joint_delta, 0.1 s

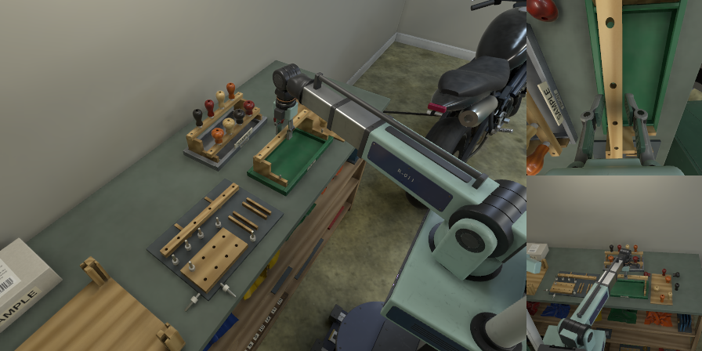R joints 17 92 101 101 0 -91 -107, 685 -193 965, 0 0 -100, -100 0 0, 34. Torso joints 685. Base. Camera 210 593 1732, 40 -55 -74, -81 -58 -1

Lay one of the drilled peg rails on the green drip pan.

R500500500500500500500501 B500500500
